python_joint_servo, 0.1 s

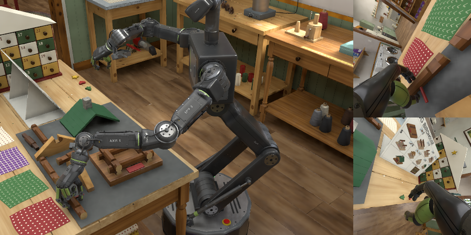R joints 89 46 -80 108 49 -100 51, 530 -258 188, -4 -40 -92, 100 -8 -1, 35, tips 15 22 124, 23 72 125, 7 72 126, -10 40 66, -22 39 59. L joints 60 41 -44 51 20 -73 28, 614 542 33, -21 32 -92, -85 -53 1, 37, tips 15 -21 124, 24 -73 125, 7 -73 125, -10 -40 66, -22 -39 59. Torso joints 367. Base. Camera 363 1599 1049, -10 -84 -54, -99 11 0
right.servo_j([1.562, 0.797, -1.396, 1.876, 0.859, -1.742, 0.887])
right.gripper.move(0.035)
right.move_thumb(0.015, 0.022, 0.124)
right.move_index(0.023, 0.072, 0.125)
right.move_middle(0.007, 0.072, 0.126)
right.move_ring(-0.010, 0.040, 0.066)
right.move_little(-0.022, 0.039, 0.059)
left.servo_j([1.048, 0.711, -0.763, 0.883, 0.350, -1.267, 0.492])
left.gripper.move(0.037)
left.move_thumb(0.015, -0.021, 0.124)
left.move_index(0.024, -0.073, 0.125)
left.move_middle(0.007, -0.073, 0.125)
left.move_ring(-0.010, -0.040, 0.066)
left.move_little(-0.022, -0.039, 0.059)
torso.move(0.367)
base.move(0.000, 0.000, 0.000)

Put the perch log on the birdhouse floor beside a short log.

right.gripper.move(0.036)
right.move_index(0.024, 0.073, 0.125)
right.move_ring(-0.010, 0.040, 0.065)
right.move_little(-0.021, 0.040, 0.059)
left.servo_j([1.045, 0.709, -0.763, 0.878, 0.348, -1.261, 0.494])
left.move_thumb(0.014, -0.020, 0.124)
left.move_ring(-0.010, -0.041, 0.066)
left.move_little(-0.021, -0.039, 0.060)
